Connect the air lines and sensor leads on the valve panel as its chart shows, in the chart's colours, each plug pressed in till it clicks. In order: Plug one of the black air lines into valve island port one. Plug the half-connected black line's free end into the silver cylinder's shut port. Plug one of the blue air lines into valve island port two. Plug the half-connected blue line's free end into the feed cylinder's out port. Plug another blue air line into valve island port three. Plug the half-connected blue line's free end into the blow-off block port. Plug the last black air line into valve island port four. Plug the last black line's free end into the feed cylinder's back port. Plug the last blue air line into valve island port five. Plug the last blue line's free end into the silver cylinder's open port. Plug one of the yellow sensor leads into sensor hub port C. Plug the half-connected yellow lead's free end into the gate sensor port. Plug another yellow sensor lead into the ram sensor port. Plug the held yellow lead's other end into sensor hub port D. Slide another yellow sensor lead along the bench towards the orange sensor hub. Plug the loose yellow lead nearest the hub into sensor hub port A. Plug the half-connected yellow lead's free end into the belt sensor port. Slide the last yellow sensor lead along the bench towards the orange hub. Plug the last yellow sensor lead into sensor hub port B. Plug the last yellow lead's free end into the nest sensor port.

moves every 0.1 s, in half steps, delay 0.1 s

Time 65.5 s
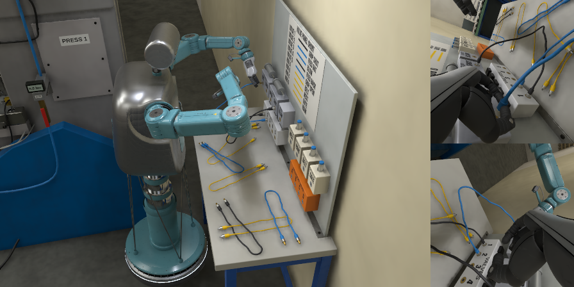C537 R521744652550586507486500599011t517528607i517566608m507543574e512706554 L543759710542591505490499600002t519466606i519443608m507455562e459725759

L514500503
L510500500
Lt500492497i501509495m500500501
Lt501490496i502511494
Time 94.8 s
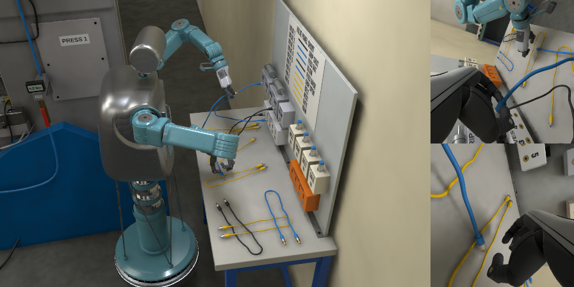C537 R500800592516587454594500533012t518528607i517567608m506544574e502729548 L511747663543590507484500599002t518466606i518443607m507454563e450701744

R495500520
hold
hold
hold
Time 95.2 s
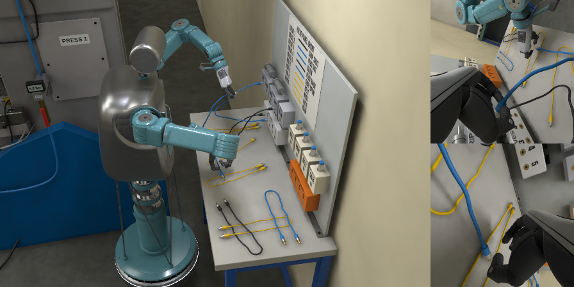C537 R499801596515590459594500535012t518528607i517567608m506544574e502730549 L511747663543590507484500599002t518466606i518443607m507454563e450701744

R500520500502498500500
R498538500504494502500e496516500
R498544500e498518504
R498536500
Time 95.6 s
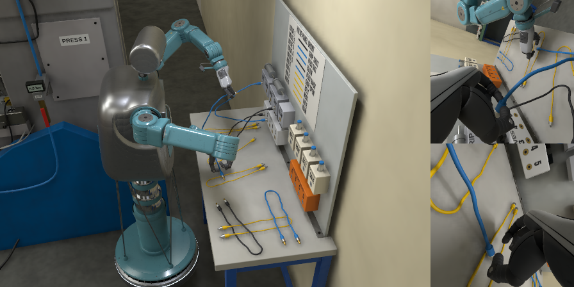C537 R499805596515590460593500536012t518528607i517567608m506544574e502731549 L511747663543590507484500599002t518466606i518443607m507454563e450701744

R500522500
hold
hold
Rt500502500i500497500
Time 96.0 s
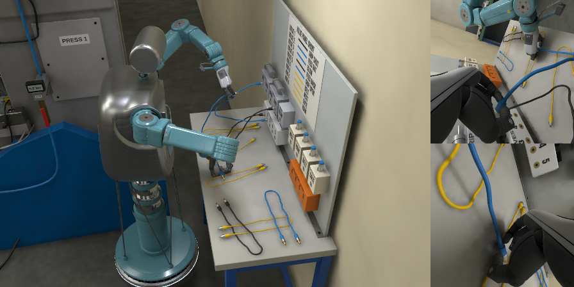C537 R498810596515591461593500537012t518528607i517567608m506544574e502734549 L511747663543590507484500599002t518466606i518443607m507454563e450701744

Rt500504500i501495500
Rt500504500i501495500
Rt500503500i501495500
Ri500495500
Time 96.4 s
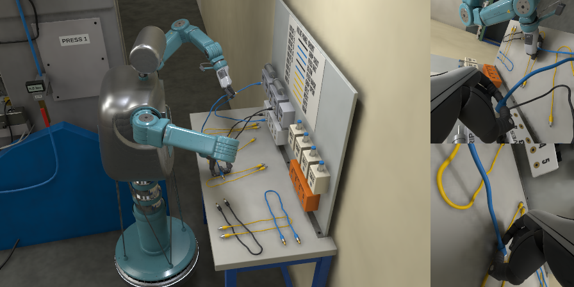C537 R498810596515591461593500537006t518532607i518562608m506544574e502734549 L511747663543590507484500599002t518466606i518443607m507454563e450701744

Rt500502500i500495500
Rt500500499i500497500
Rt500505497i501494497m500500499
Rt501512493i502489492m501500497
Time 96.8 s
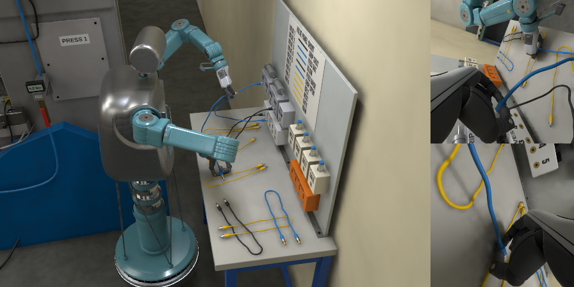C537 R498809596515591461593500537004t518532607i518558609m506544574e502734549 L511747663543590507484500599002t518466606i518443607m507454563e450701744

Rt502517491i503485489
R498496500t502516491m500500497
R498476504t502518490i504483489m500500497
R498454508m500500497
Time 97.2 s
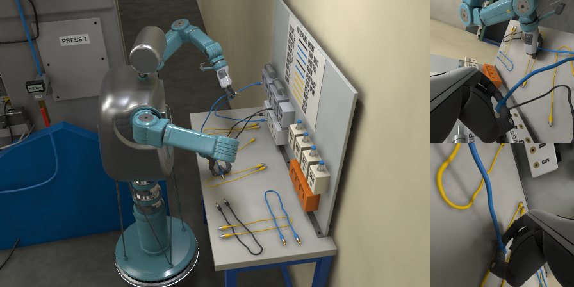C537 R498809596515591461593500537002t518534606i519558608m506544570e502734549 L511747663543590507484500599002t518466606i518443607m507454563e450701744

R496442510m500500497
R496444508e504466506
R498466504m500500497
R500488502
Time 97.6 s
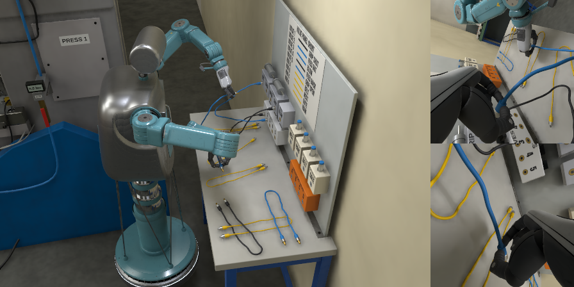C537 R498798598516591461593500537002t518534606i518558608m506544567e502728549 L511747663543590507484500599002t518466606i518443607m507454563e450701744

Rm500500497
hold
hold
R502496500m500501499 L506500500
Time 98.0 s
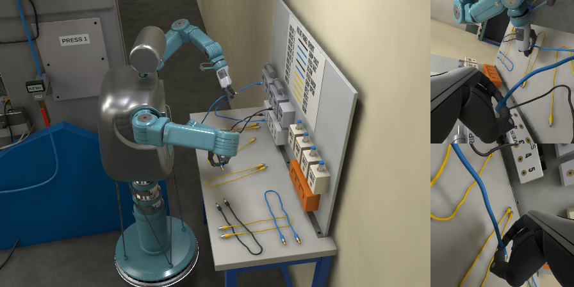C537 R498797598515591461593500537002t518534606i518558608m506544564e502727549 L511747663543590507484500599002t518466606i518443607m507454563e450701744

R518474503 L532502505500502500500
R538448505 L564506510500502498500
R554428508 L590512513500502498500
R560418510500498500500e489434476 L598522514502502496500t500489495i502509496e547518472
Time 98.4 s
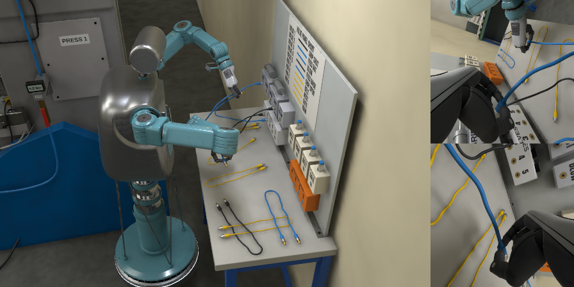C537 R503790599515591461593500537002t518534606i518558608m506545563e502723547 L520747664544590506485500599002t518466606i518443607m507454563e453702743

R562414510500492500500e485432465 L588544513t500488493i502511494e539526471
R560414510500484500500e480438459 L568570513500502496500t501486492i502512493e535536479
R556420510500468500500e474452445 L538594507t502485491i503514492
R552428510502452500500e466460435 L516606503t503484491i503516491e514550497
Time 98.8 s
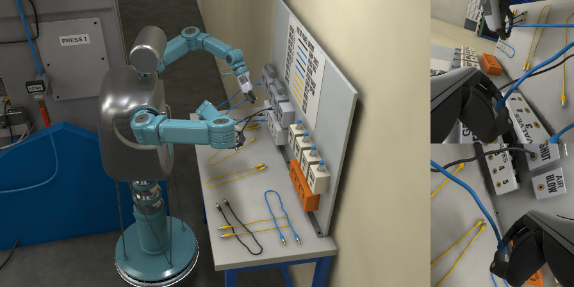C537 R515772601519591462589500545002t518534606i518558608m506545563e499710540 L536758667545589506487500599001t516464605i519442607m507454563e461708737

R540444505502442500500 L504612500t503484491i503517490e510548496
R532454503502440498500 L504606500t503485493i503515491e510542492
R524466503502438500500 L508604504t503484491i503516489
R526466505500438502500 L522590505
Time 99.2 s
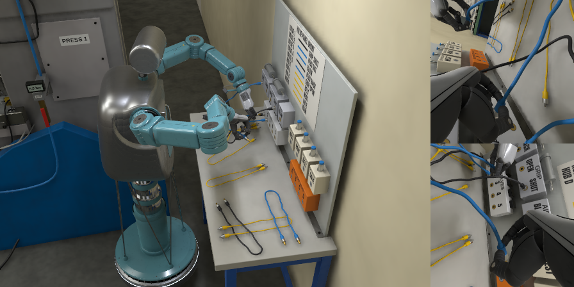C537 R523761603532591473564500576002t518534606i518558608m506545563e491704527 L538781667546589506487500599001t516464605i518443608m507454563e464718736

R526466503500438502500i504482488 L536564505t503487494i503513492
R524466503500438500500 L544538508t502491496i502510494m500500499
R526466507502438500500 L532516505t502489495i502512493
R527468517502440500500 Lt502492497i502509495
